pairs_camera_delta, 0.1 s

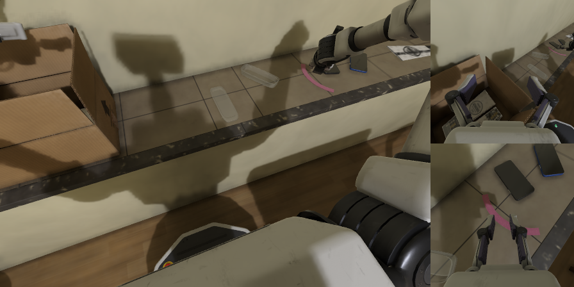R 414 -311 773, 32 -15 94, 89 39 -25, 30. L -388 -216 350, 36 -50 79, 92 32 -22, 96. Camera 1161, 0 -54 -84

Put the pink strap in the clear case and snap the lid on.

R: position x=+1 y=+4 z=+12 | L: position x=+0 y=+0 z=+0 rotation rx=+0.1 ry=+0.0 rz=+0.0
